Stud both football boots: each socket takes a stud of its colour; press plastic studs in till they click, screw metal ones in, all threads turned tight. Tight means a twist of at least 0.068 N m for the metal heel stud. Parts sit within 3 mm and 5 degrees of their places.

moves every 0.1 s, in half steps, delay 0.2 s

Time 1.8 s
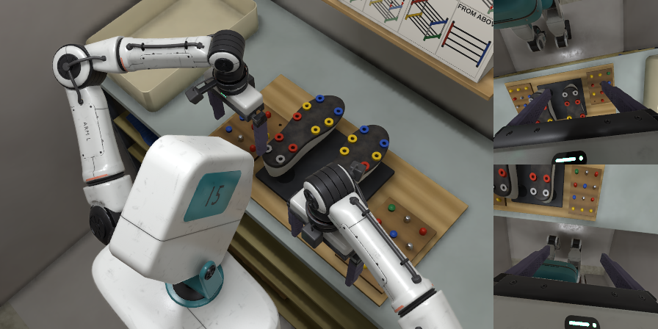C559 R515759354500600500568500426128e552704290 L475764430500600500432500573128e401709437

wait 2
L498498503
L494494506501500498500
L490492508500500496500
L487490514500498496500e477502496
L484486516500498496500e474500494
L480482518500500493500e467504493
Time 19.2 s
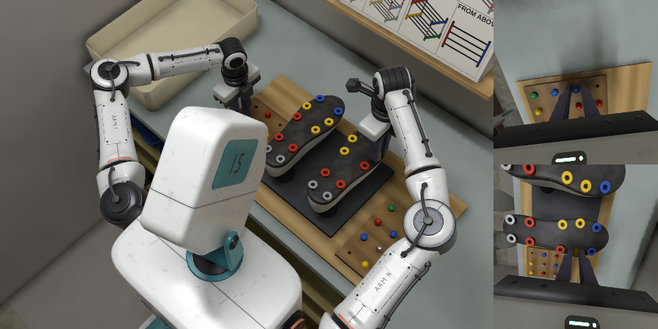C559 R553794430500600501571499570016e561734356 L470830488501600500571500571025e402748459

hold
R500522500
R500526500
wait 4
L502502504
hold
hold
hold
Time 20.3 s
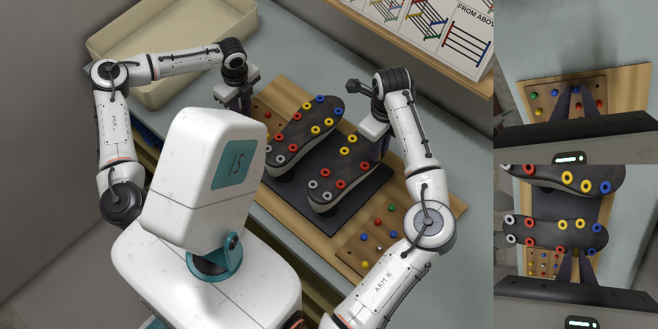C559 R553794430500600501571499570016e561735356 L470830488501600500571500570025e402748459

R500522500
R500518500
R500514500
R500510500
R500506500
R500502500
R500498500
R500496500
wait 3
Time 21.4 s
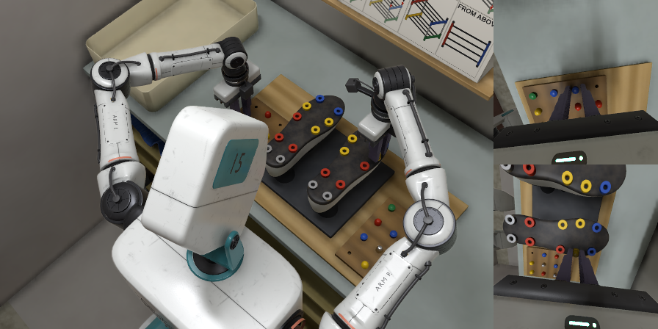C559 R553794430500600500571500570016e561735356 L470830488500600500571500570025e402748459

hold
L498500499
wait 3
R500494500500500500510 L501500498500500500475
R500494500500500500509
hold
L498500499
hold
R500504500
R500500500 L500496500
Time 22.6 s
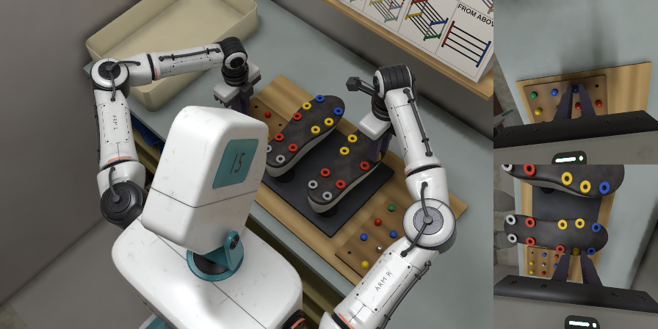C559 R553793430500600500571500570025e561734356 L470830488501600500571500570016e402748459

R500492500 L500488500
R499480497 L500476500
R500470496 L500462500
R498464483 L500448500
R493468464e518474469 L500434500
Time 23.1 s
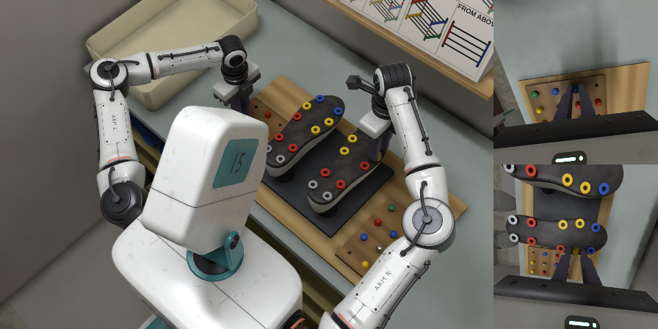C559 R553790430500600500571500570025e560733356 L470826488500600500571500571016e401746459

R489476443 L501422498
R487488427 L504412498
R486498420 L511406497e516462496
R485500415 L520404493e528456496
R484500412 L539410485
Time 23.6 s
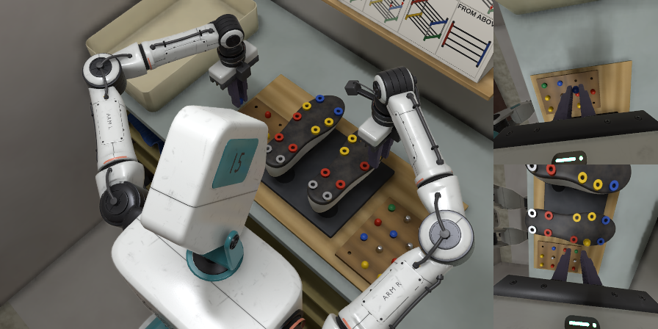C559 R551784417500600501571499570025e569728342 L470806488501600500571500571016e402739458

R484502412e529494431 L557422478
R486508413 L574442472
R485514415 L586464467
R486528420 L594484467
R487544427 L596494466e588482489
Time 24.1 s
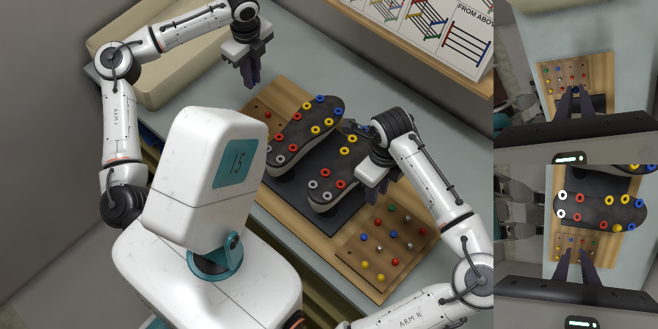C559 R547785393501600501571499570025e577728323 L485785482500600500571500571016e418730457

R489562440 L597500464
R493574457 L597500464
R496580472e511528481 L595502465
R496580484e510528492 L591502467
R498574492 L583500470
